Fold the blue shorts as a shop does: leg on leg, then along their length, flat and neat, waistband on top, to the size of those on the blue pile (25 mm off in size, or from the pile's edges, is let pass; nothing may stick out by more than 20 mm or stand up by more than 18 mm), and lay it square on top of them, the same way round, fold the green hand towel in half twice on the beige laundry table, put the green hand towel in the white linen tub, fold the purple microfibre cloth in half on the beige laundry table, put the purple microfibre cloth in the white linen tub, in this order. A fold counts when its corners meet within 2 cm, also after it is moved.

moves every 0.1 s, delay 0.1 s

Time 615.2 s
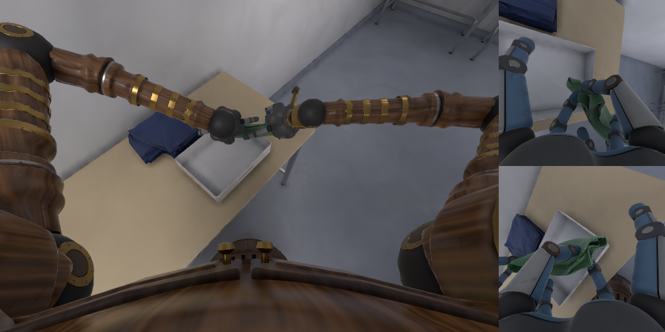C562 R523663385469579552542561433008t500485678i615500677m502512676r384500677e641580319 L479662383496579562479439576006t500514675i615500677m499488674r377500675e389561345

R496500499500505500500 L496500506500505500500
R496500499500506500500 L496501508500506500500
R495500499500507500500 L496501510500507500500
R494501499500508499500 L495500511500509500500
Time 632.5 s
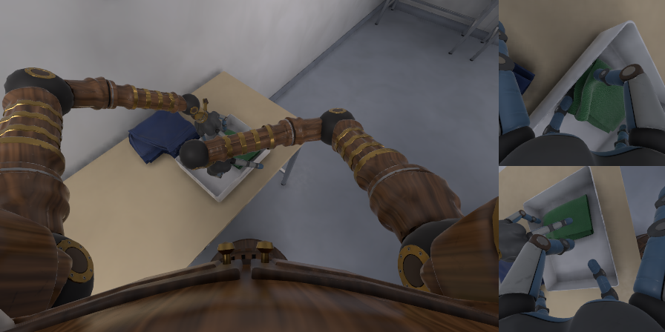C562 R478676353520587546476550417045t500467679i646500658m500532679r354500657e565617342 L462712409527595518564468570068t500544679i646500658m500456679r354500657e383580339

Re501493504 L500494497t500507500m500493500
L500492497t500502500m500497500
L499489497t500505500m500495500
L498485497
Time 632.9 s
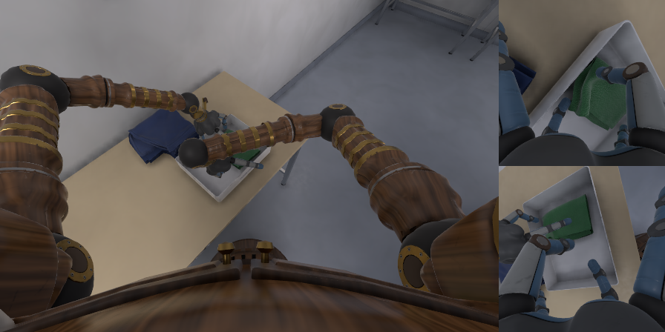C562 R478675353520587545475549416045t500467679i646500658m500532679r354500657e565614344 L462709408527595518564468570080t500550679i646500658m500450679r354500657e383578339

L498480495
L498475494t500501500m500499500e492483497
L496471494t500499500m500501500e493479498
L496469493t500497500m500503500
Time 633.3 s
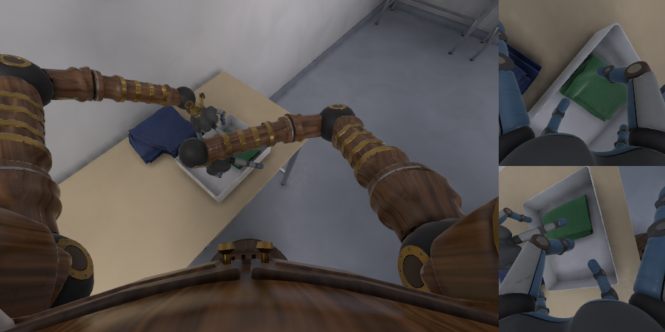C562 R478675353520587545475549416045t500467679i646500658m500532679r354500657e565614344 L460700407527594519564468570085t500552679i646500658m500448679r354500657e379572338

L496468492t500495499i499500501m500507498r502500501
L495469492t500498500i501500500m500502500r501500500
Re501501500 L496472494t500496499i500500501m500505499r500500501e493482495
L499477495t500490497i495500505m500514496r503500503
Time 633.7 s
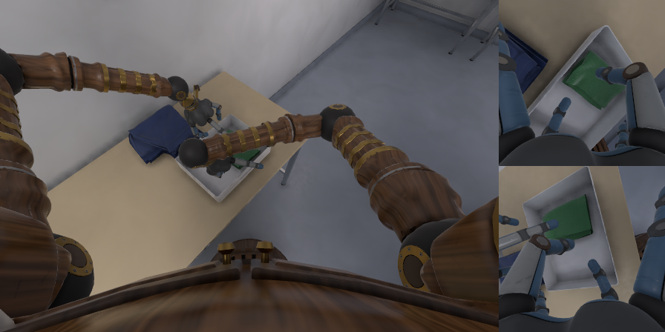C562 R478675353520587545475549416045t500467679i646500658m500532679r354500657e565614344 L457686404527594519564468570077t500549678i647500657m500452678r356500658e374561335

R502499499500500501500 L500486497t500499500i499500500m500502500r499500500
Lt500503502i502500498m500495502r498500499
Lt500505502i503500497
Lm500496501
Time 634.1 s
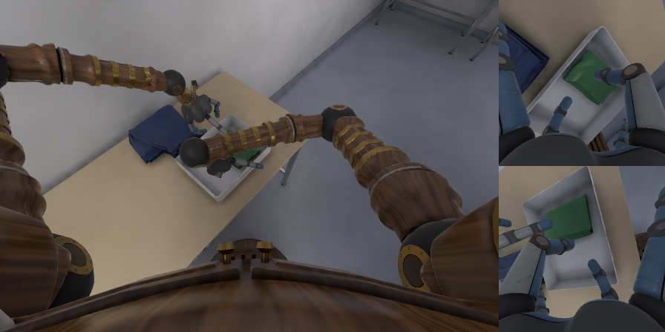C562 R478675353520587545475549416045t500467679i646500658m500532679r354500657e565614344 L457682403527595518564468570072t500546679i645500658m500455678r354500658e372556334

R501500499e500496502 Lm500499500
R503502501500501500500e502493504 L500498498500498500500
R506504505499502501500e505491504 L499497497499495501500t500498500m500502500
R508506507499504501500e507487506 L498496497498493501500t500496499i499500501m500506499r500500499
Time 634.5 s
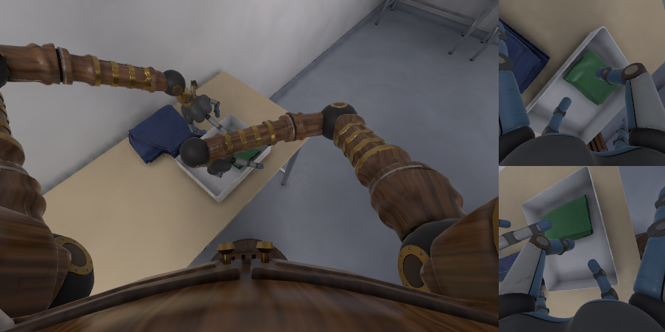C562 R479676353520587545474549416045t500467679i646500658m500532679r354500657e566613344 L457681403527595519562468572075t500547679i646500657m500453679r355500659e372556334

R510508510499505501500t500501500e507483508 L498496496498491502500t500498500i500501500m500502500r499500499
R510510511498505502500e508483508 L496495495498489502500t500496499i499500501m500506499
R511512512498506502500m500499500e509485506 L495494495498487502500t500489497i495500505m500515495r501500500
R512513511498507502500t500501500e510495501 L495493495497486502500t500497501i501500500m500502501r497500497
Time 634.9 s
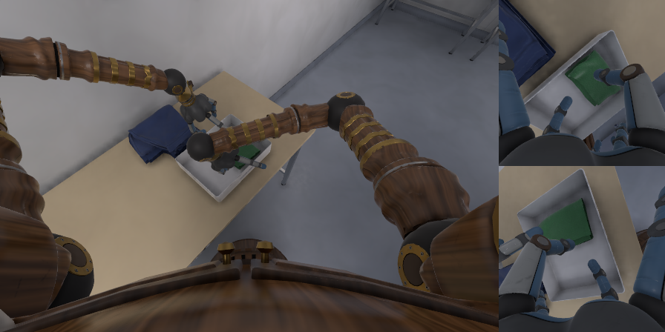C562 R483680358521589541467546418044t500468679i646500658m500532679r354500657e568606347 L454680402521596519551472582065t500543678i645500658m500458678r357500660e373553334

R512515511498507503500e512504497 L495493494496485503500t500495499i498500502m500508498r498500498
R511517511498507503500t500504499i498500502m500494498r502500502 L494493494496484503500t500502502i502500498m500496503r494500494
R511517512499508503500t500501500i500500499m500499500r500501500 L494493495496484503500t500497499i501500499m500504499r495500496
R510518510499508503500t500503499i499500501m500495498r502500501 L494493494496484503500t500488496i499500501m500516494r498500499e507493504
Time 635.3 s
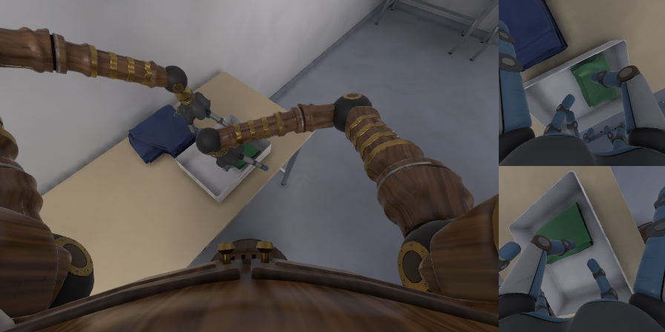C562 R488688363523590536456543421038t500471678i645500658m500529678r355500658e573607347 L451677400513597518531479593055t500538678i643500660m500464678r359500662e374548335

R509519508498507502500t500499501i501500499m500501501r499500499 L494493494497484503500t500497501i503500497m500502501r495500495e507493504
R509519507498506502500i501500499 L494493494497485503500t500502502m500495503e507494504
R508520506499505502500 L495493495496485502500t500499500i501500499m500502500r501500500e507495504
R507519504499504501500 L495493495496486502500t500500501i503500497m500499502r498500499
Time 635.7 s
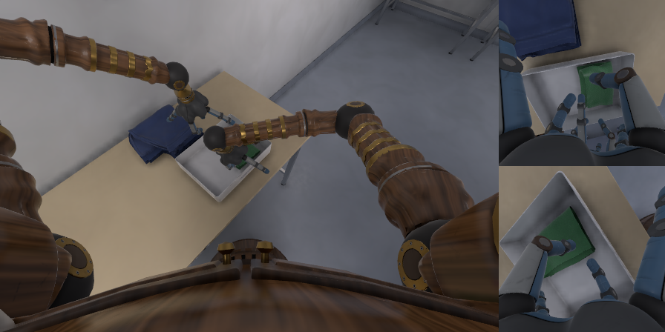C562 R491697367523592531446539425039t500470679i645500658m500529679r354500657e577612344 L448675398505599515508484598047t500534678i643500660m500467678r355500658e376544335

R506518504499504501500 L495494496497487503500t500497499i503500498m500505498r499500500
R505516503499504501500 L496495496498489502500t500489495i500500499m500516492r504500504
R504515501 L497495496498491502500t500498501i503500497m500500501r500500499
R503512501500502501500 L497496496498493502500t500499500i501500499m500501500r500500499
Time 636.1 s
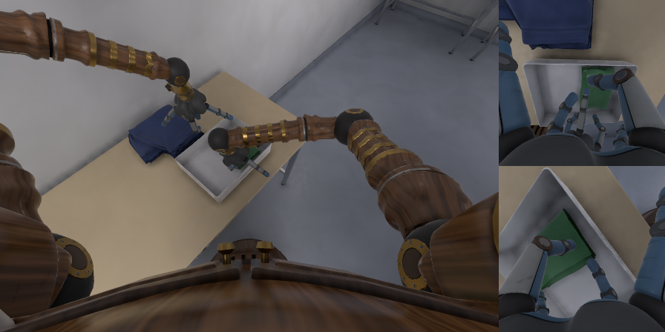C562 R493705369524593528442537428039t500470679i646500658m500529679r354500657e577616341 L445672396500599512489488599028t500526675i642500660m500479673r357500660e378541336

R503509500500502501500 L499497497498495501500t500505503i503500498m500492505r496500496
R502504500 L500498498499497500500t500498499i500500501m500503499r496500496
Lt500490495i494500505m500514493r499500499
Lt500500501i500500499m500500501r495500495
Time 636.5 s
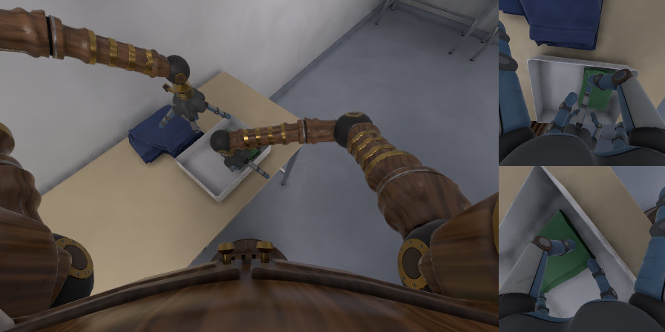C562 R494708370524593527440536429039t500470679i646500658m500529679r354500657e578618340 L444672395498600509483490598032t500527677i645500659m500475676r360500663e378541336

Lt500505503m500492504r495500496
R501500499 Lr495500496
R501502501 Lm500494502r495500496
R501505502 Li501500500r496500496
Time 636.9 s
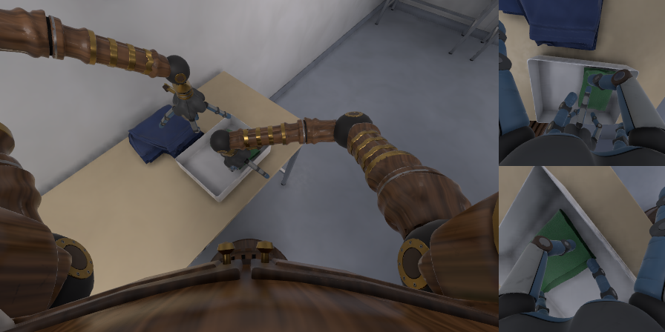C562 R494709370524593527440536429039t500470679i646500657m500529679r354500657e578618340 L444672395498600509483490598038t500529678i645500658m500472678r357500660e378541336

R501507502 Li500500501
R502508501 Li500500501r497500497
R502506500 Lr495500496
R502505500 L501499499
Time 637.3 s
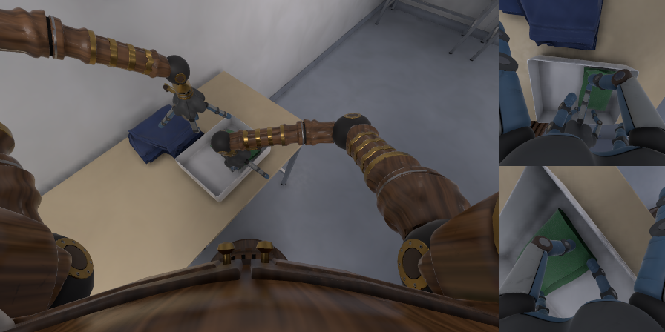C562 R494712371524593527440536429039t500470679i646500657m500529679r354500657e577619339 L444672395498600509483490598040t500530679i646500657m500471679r357500660e378541336

R502504500 Lr498500498
R501503499 Li501500499
R501502499
Rm501501500
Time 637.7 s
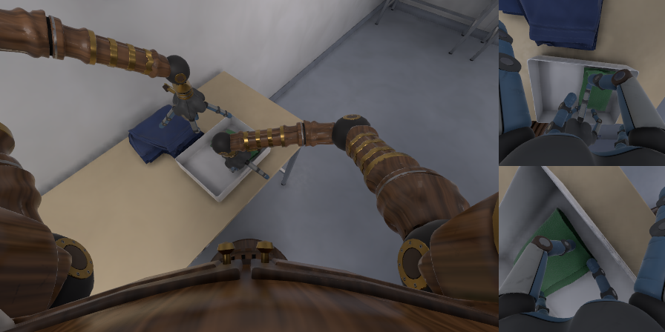C562 R494714371524593527440536429039t500470679i646500657m500529679r354500657e577620339 L444672396498600509483490598040t500530679i645500659m500470679r354500657e378541336

Li502500498
R501500499m501502500
hold
Rm500503501
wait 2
R501498499
R501496499m501503502
R501493499m501504502
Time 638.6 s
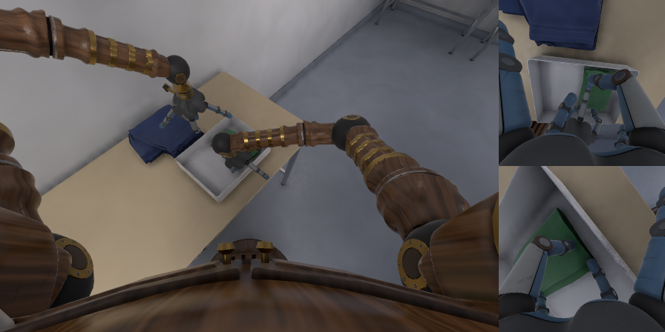C562 R494714371524593527440536429039t500470679i646500657m500529678r354500657e577620339 L444672395498600509483490598040t500530679i644500659m500470679r354500658e378541336

R501490499
R500486499
R499482498m500499500
R498476496m499498499e499489507
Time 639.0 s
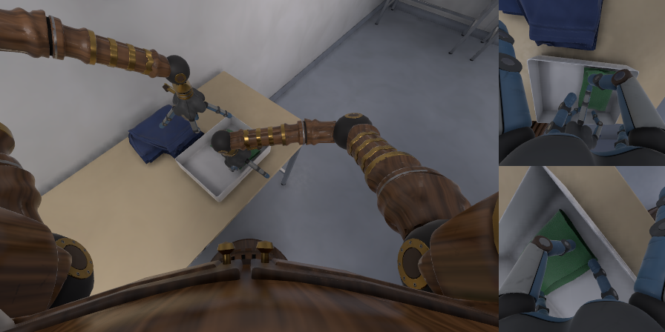C562 R494710371524593528440536429042t500470679i646500657m501532680r354500657e578619340 L444672395498600509483490598040t500530679i644500659m500470679r354500658e378541336

R497473495
R499482497
hold
hold
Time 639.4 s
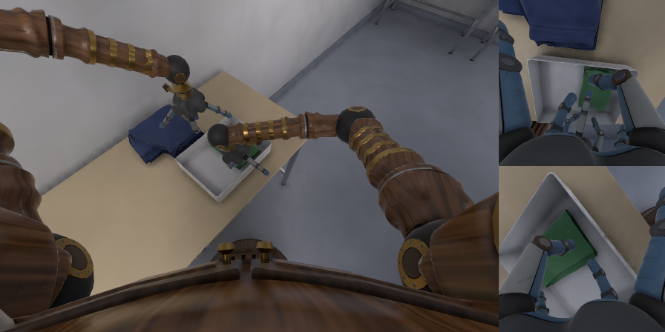C562 R493700370524593528440536429041t500470679i646500657m500531679r354500657e578614342 L444672395498600509483490598040t500530679i644500659m500470679r354500658e378541336

hold
R501491499500498500500
R501482499499496500500
R502475500499495501500
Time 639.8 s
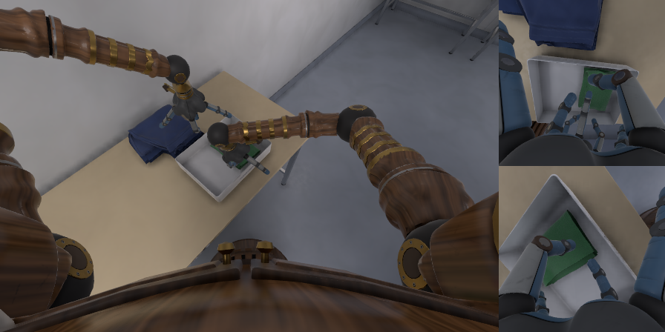C562 R493698370523593528442536427041t500470679i646500657m500531679r354500657e579614342 L444672395498600509483490598040t500530679i644500659m500470679r354500658e378541336

R502471500499494501500
R503470501499493501500 L503499499
R504472502498492501500 L506499500
R505478504497490501500 L508499500
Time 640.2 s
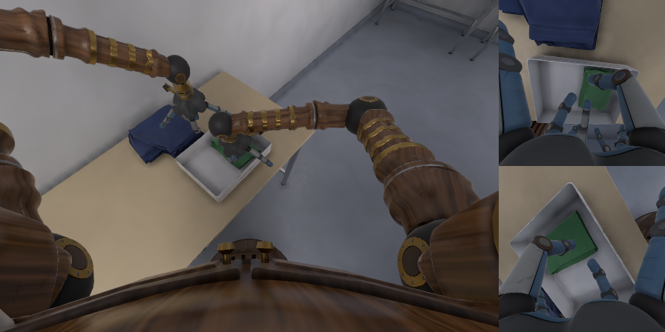C562 R494685370519594528449534421041t500470679i646500657m500531679r354500657e583608344 L445672396498600509483490598040t500530679i644500659m500470679r354500658e378541336

R506484505496488501500t500501500m500499500 L510499500i502500498m500501500e510502507
R510486507495487501500 L513499500i503500497
R514486509495487501500 L514499501
R518487513495487502500e525482499 L515499501
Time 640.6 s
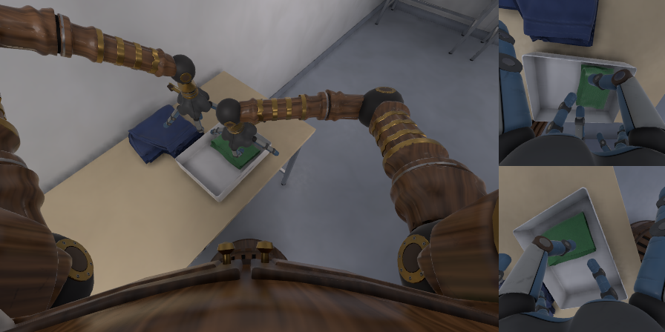C562 R497678373513596525464528411039t500471679i646500657m500530679r354500657e590601345 L449672396498600509483490598039t500530679i644500660m500471679r354500658e381541338

R520488515495486502500m500499500 L516499501i502500498
R523489517495486501500 L516499501t500497499i501500499m500504498r502500501
R525491518495486501500 L516499501t500499500i503500498m500500501r500500499
R527493520495487501500 L516499501t500498499i502500498m500504499r500500501e515503509
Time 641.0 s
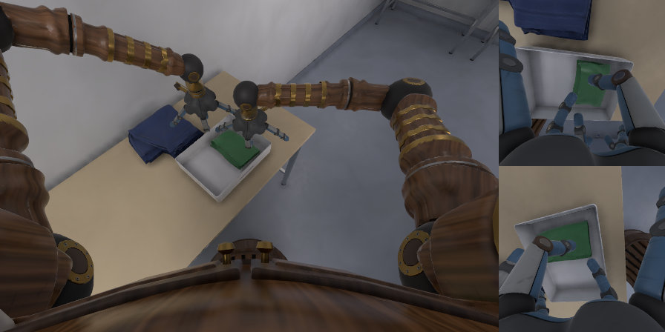C562 R505674380506598520484521403038t500471679i646500657m500529679r354500657e601593344 L455672397498600509483490598036t500528678i643500661m500473678r356500659e385542340

R529494521496488501500t500501500m500499500 L515499501t500500501i503500497m500499501r498500499e514503508
R529495521496488502500 L515499501
R528496520496489501500 L513500500
R526497519497491501500 L511499500
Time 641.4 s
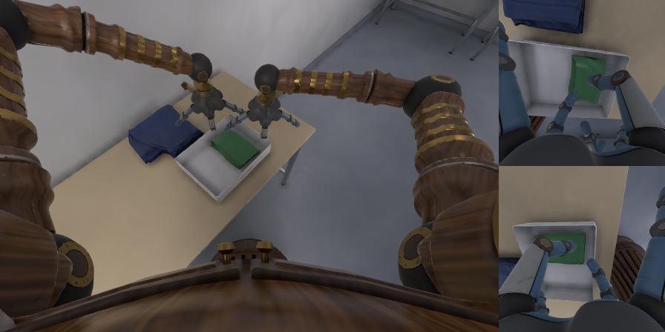C562 R518672389501599513503513401037t500472679i646500657m500528679r354500657e612588340 L462672398498600509483491598036t500528679i646500658m500473679r353500657e390543343

R523498517498492501500 L510499500
R519499514498493500500 L508499500
R514499511498495500500 L505499500
R508499505 L502499499
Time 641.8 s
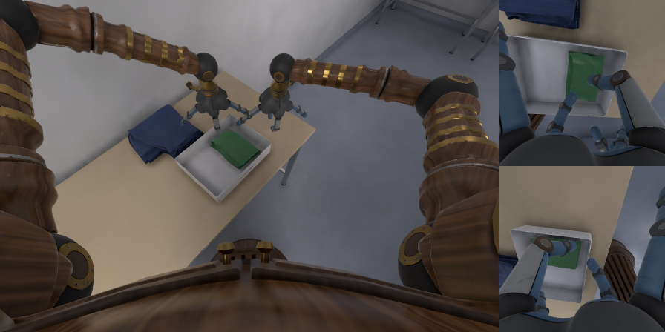C562 R527671396498600509515509402036t500472679i646500657m500528679r354500657e617586337 L466672398498600509483490598036t500528679i646500657m500472679r354500657e393544345

hold
hold
hold
L500499499
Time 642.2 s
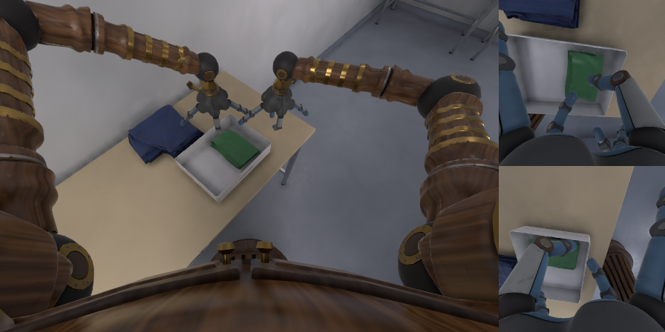C562 R529671397498600509516509402036t500472679i646500657m500528679r354500657e618586337 L466672398498600509483490598036t500528679i646500657m500472679r354500657e393544345

hold
B500501503
B500505510
R499499499 B499509521
B499514532
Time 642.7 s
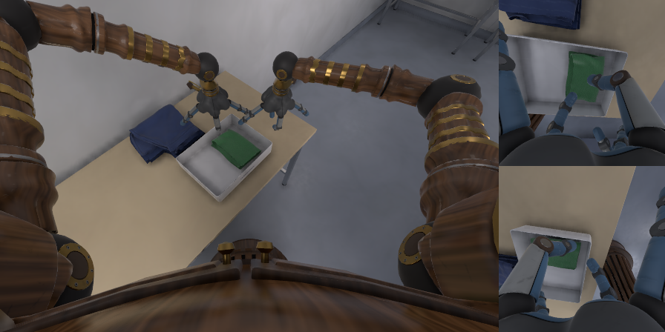C562 R528671397498600509515509402036t500472679i646500657m500528679r354500657e617586337 L466671398498600509483490598036t500528679i646500657m500472679r354500657e392544345

B499519542
B499523551
B498526559
B497529565
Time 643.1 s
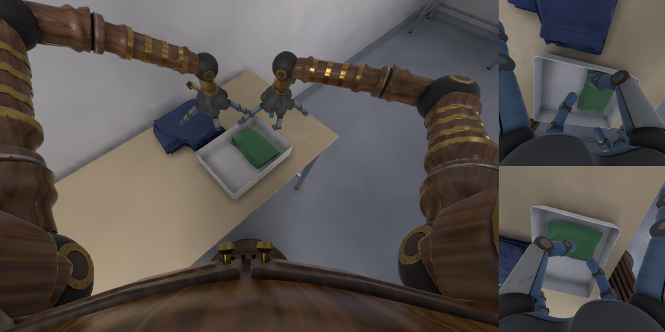C562 R528671397498600509515509402036t500472679i646500657m500528679r354500657e617586337 L465672398498600509483490598036t500528679i646500657m500472679r354500657e392544344

B497531570
B497532574
B497533577
B496534578
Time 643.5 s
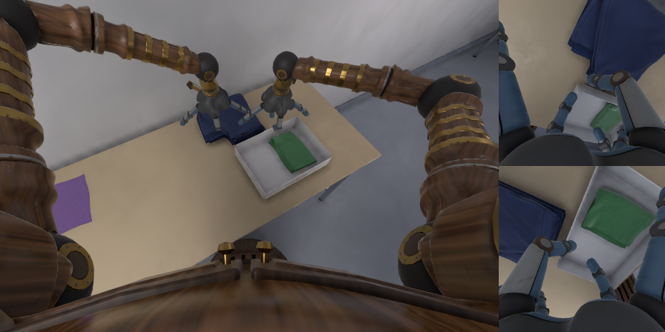C562 R529671397498600509515509402036t500472679i646500657m500528679r354500657e618586336 L466671398498600509483490598036t500528679i646500657m500472679r354500657e393544344

B496534576
B497532573
B497530569
B498527563
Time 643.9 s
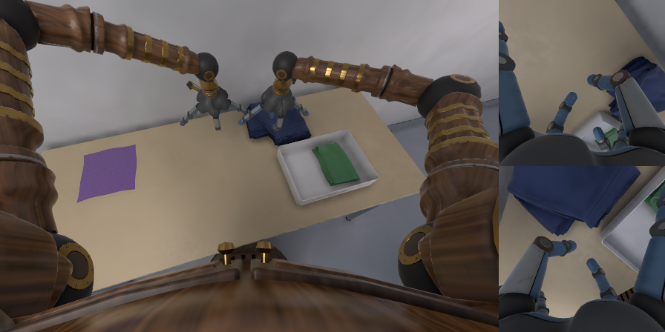C562 R529671397498600509515509402036t500472679i646500657m500528679r354500657e619586336 L466672398499600509483491598036t500528679i646500657m500472679r354500657e394544344

B498524556
B498520547
B499517538
B500512528
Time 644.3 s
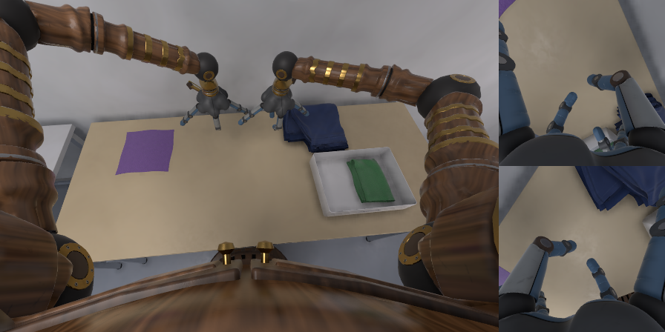C562 R529671397499600509515509402036t500472679i646500657m500528679r354500657e619586337 L467672398499600509483491598036t500528679i646500657m500472679r354500657e394544344

B500507517
B500503506
B500505501
B500512499
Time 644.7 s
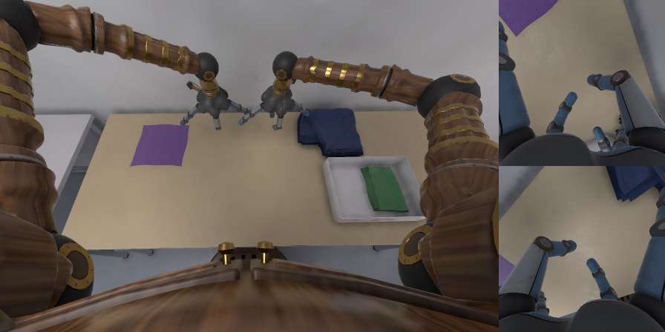C562 R529671397499600509515509402036t500472679i646500657m500528679r354500657e619586337 L467672398499600509483490598036t500528679i646500657m500472679r354500657e394544345

B500521500
B500530500
B500538500
B500545500
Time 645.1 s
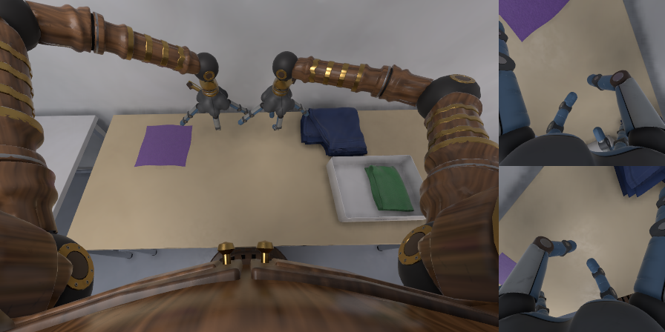C562 R527671397498600509515509402036t500472679i646500657m500528679r354500657e616586337 L465671398498600509483490598036t500528679i646500657m500472679r354500657e391544345

B500550501
B500555501
B500559500
B500562500
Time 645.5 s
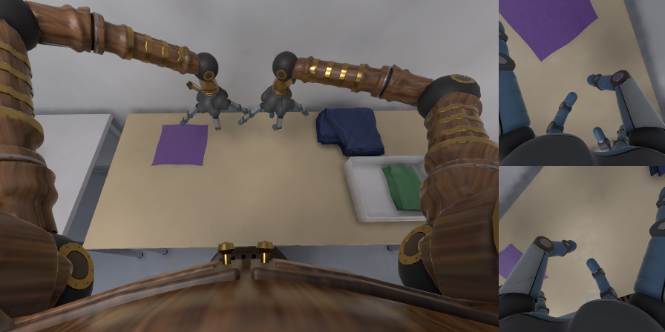C562 R528671397498600509515509402036t500472679i646500657m500528679r354500657e618586337 L466672398498600509483490598036t500528679i646500657m500472679r354500657e393544345

B500564501
B500565501
B500565501
B500564501
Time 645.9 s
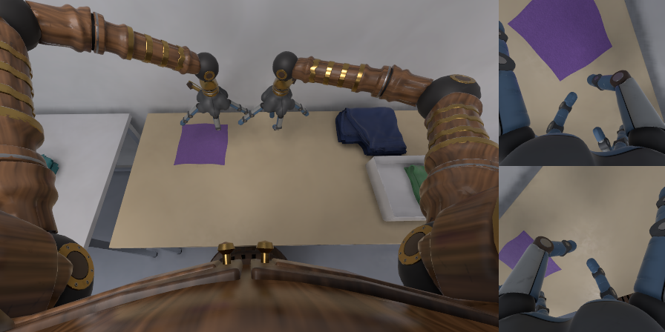C562 R529671397498600509515509402036t500472679i646500657m500528679r354500657e618586337 L466672398498600509483490598036t500528679i646500657m500472679r354500657e393544345

B500562501
B500558500
B500553500
B500548501
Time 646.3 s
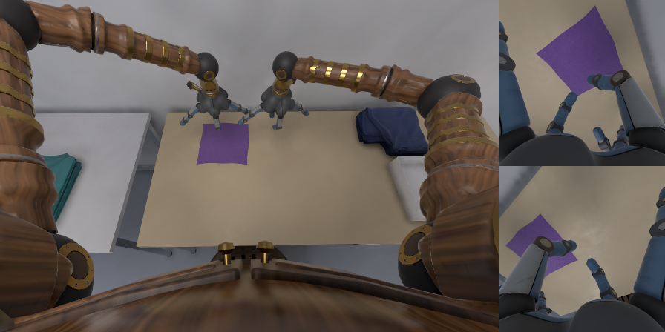C562 R529671397498600509515509402036t500472679i646500657m500528679r354500657e619586337 L466672398499600509483490598036t500528679i646500657m500472679r354500657e394544345

L502499499 B500542501
B500535500
B500527500
B500519500
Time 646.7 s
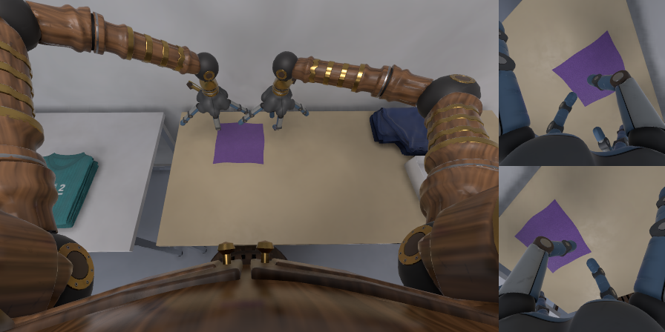C562 R529671397499600509515509402036t500472679i646500657m500528679r354500657e619586337 L467672398499600509483490598036t500528679i646500657m500472679r354500657e394544345

B500511500
hold
hold
hold
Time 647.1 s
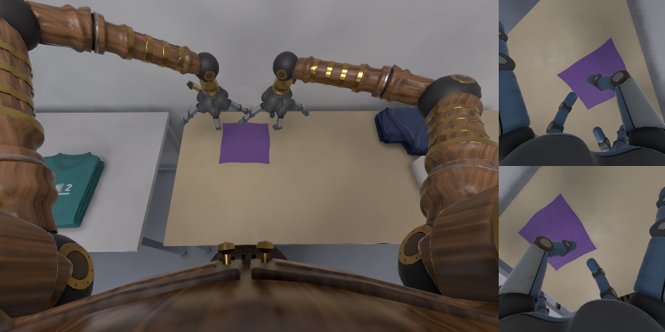C562 R529671397498600509515509402036t500472679i646500657m500528679r354500657e619586337 L467672398499600509483490598036t500528679i646500657m500472679r354500657e394544345

hold
hold
hold
hold
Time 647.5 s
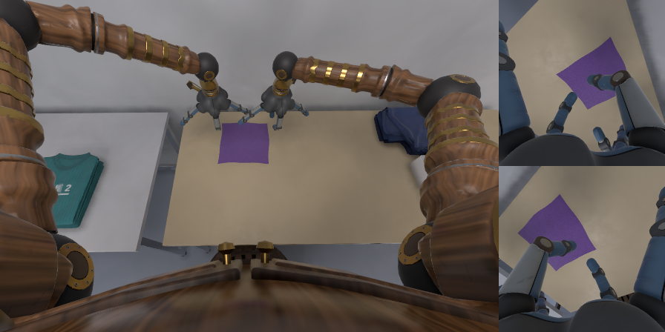C562 R529671397498600509515509402036t500472679i646500657m500528679r354500657e618586337 L466672398498600509483490598036t500528679i646500657m500472679r354500657e393544345

hold
hold
R500501503 L500501503
R499504507t500501500m500499500 L500504507
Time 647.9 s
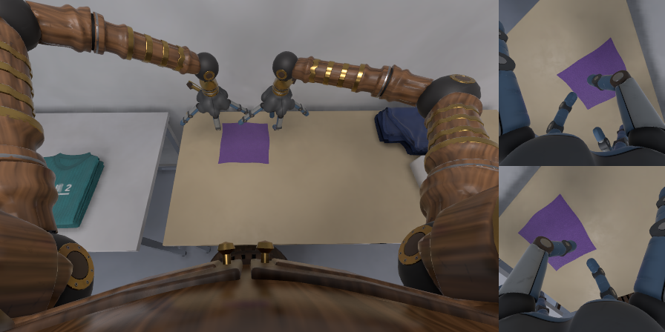C562 R529671397498600509515509402036t500472679i646500657m500528679r354500657e618586337 L466672398498600509483490598036t500528679i646500657m500472679r354500657e393544345

R497507511499500500500 L500507511
R496510514 L500510514499500499500
R496512516 L500512517
R497514518500500500500 L500514519t500499500m500501500e512520507
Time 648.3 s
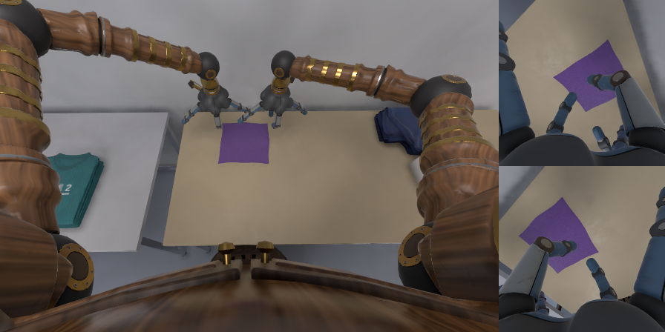C562 R528674402498600507515508401035t500473679i646500657m500527679r354500657e614587339 L466675403499600508483491598036t500528679i646500657m500472679r354500657e395549346

R497516519499500500500 L500516520500500500500e515522508
R497518520 L501518520499500500500e515526507
R496521520500500501500 L501520520e516526507
R496523519500500501500t500502499m500499499 L501521520500500499500t500499500m500501500
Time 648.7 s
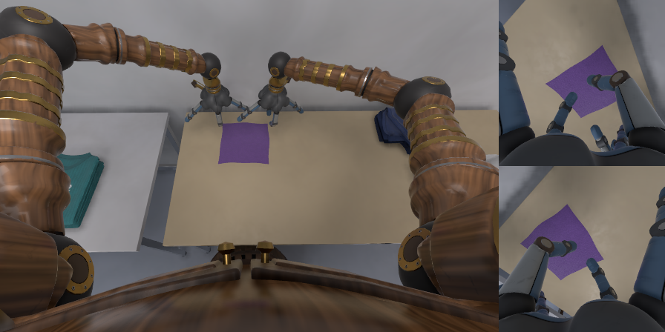C562 R527682411498600506515506401035t500473679i646500657m500527679r354500657e607591342 L467682412499600506483493598034t500527679i646500657m500473679r354500657e400557349

R497523518499500500500t500501500m500499500 L500522519500500499500
R497524516t500501500e473508507 L500523517500500499500
R497524514500500500500e474510505 L500525514500500499500
R499524513500500500500e474513504 L500525512499500500500
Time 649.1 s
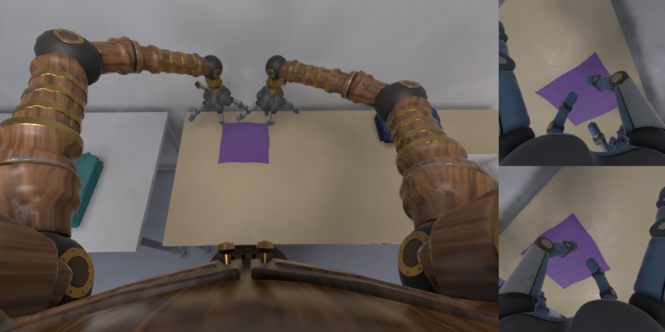C562 R525693419497600503515503401033t500474679i646500657m500527679r354500657e598595344 L467692421501600505483495598033t500526679i646500657m500474679r354500657e406569350

R499526510499500500500 L501525510499500500500
R499524509499500500500t500501500m500499500 L501524510499500500500t500499499m500501499
R498523507499500500500 L500524508499500500500t500499500m500501500
R499522505499500499500 L500522506e524526500
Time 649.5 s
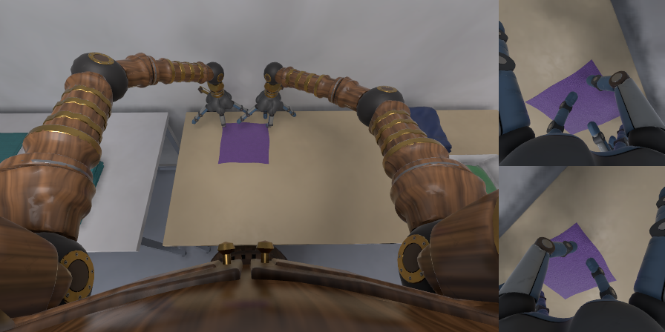C562 R525704425497600501516501401032t500474679i646500657m500526679r354500657e588601345 L468704427501600502483498598032t500526679i646500657m500474679r354500657e414581351

R499520504 L500520504500499500500e523522499
R499518503500500500500 L500516503500500499500e521522499
R500513502500500500500 L500513501500500500500
R500508500 L500509500500500500500
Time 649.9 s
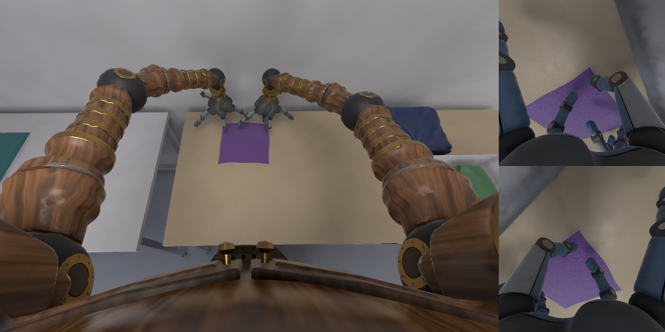C562 R524714427498600498516499401031t500475679i646500657m500526679r354500657e579606345 L468714429502600500483500598031t500525679i646500657m500475679r354500657e421590350

R500504498500500500500
L500500499
hold
hold
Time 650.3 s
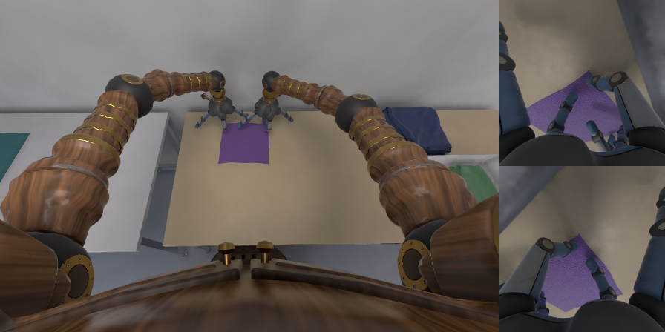C562 R524717428498600498516498401031t500475679i646500657m500526679r354500657e576607345 L468717430502600500483501598031t500525679i646500657m500475679r354500657e424593349

L500498498
R500499499
L500499498
R500500499 L500500499
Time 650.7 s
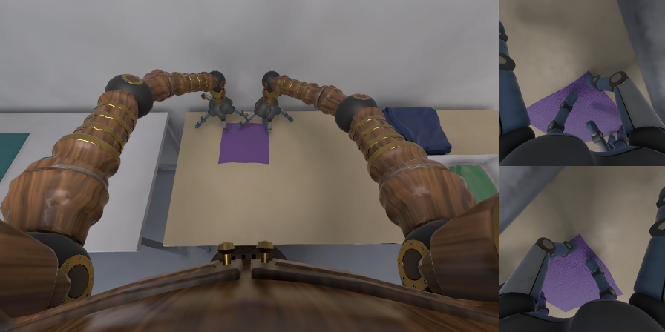C562 R524717428498600498516498401031t500475679i646500657m500526679r354500657e576607345 L468717430502600500483501598031t500525679i646500657m500475679r354500657e424593350

R500501499501500500500 L501501499
R499502499 L501502498
R499503500501500500500 L501503498499500500500
R499503500 L500503499
